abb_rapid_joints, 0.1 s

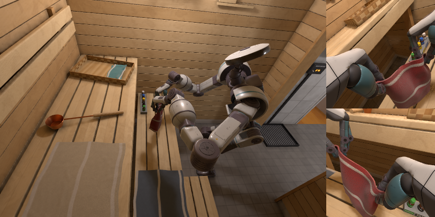R joints 53 28 -19 126 48 -83 34, 631 -59 275, -10 45 -89, 95 30 4, 0, tips 20 44 154, 30 64 155, 6 62 154. L joints 122 57 -93 132 54 -66 63, 637 110 346, 3 -3 -100, -94 35 -4, 0, tips 20 -47 154, 30 -66 156, 6 -65 154. Torso joints 344. Base. Camera 593 1005 1230, 1 -72 -69, -99 -11 11
T_ROB_R: MoveAbsJ [52.7,28.1,-18.6,126.5,47.9,-83.0,34.2], vmax, fine, tool0;
T_ROB_R: g_MoveTo 0.0;
T_ROB_R: Set_thumb [20.4,44.0,153.7];
T_ROB_R: Set_index [29.7,63.5,155.2];
T_ROB_R: Set_middle [6.1,61.5,154.5];
T_ROB_L: MoveAbsJ [122.5,56.9,-92.9,131.6,53.9,-65.8,62.6], vmax, fine, tool0;
T_ROB_L: g_MoveTo 0.0;
T_ROB_L: Set_thumb [20.2,-47.3,153.9];
T_ROB_L: Set_index [29.8,-65.6,155.7];
T_ROB_L: Set_middle [5.6,-64.6,153.8];
Set_torso [344.3];
Set_base [0.0,0.0,0.0];

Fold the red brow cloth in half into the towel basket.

T_ROB_R: MoveAbsJ [54.1,28.5,-19.3,127.2,45.4,-84.5,35.3], vmax, fine, tool0;
T_ROB_R: Set_thumb [22.2,56.7,150.2];
T_ROB_R: Set_index [29.1,53.4,151.5];
T_ROB_R: Set_middle [6.5,58.0,153.0];
T_ROB_L: MoveAbsJ [122.1,55.9,-92.5,132.0,51.7,-69.1,67.4], vmax, fine, tool0;
T_ROB_L: Set_thumb [22.1,-60.4,150.0];
T_ROB_L: Set_index [29.1,-54.0,151.6];
T_ROB_L: Set_middle [5.9,-62.8,153.2];
Set_base [0.1,0.1,0.0];
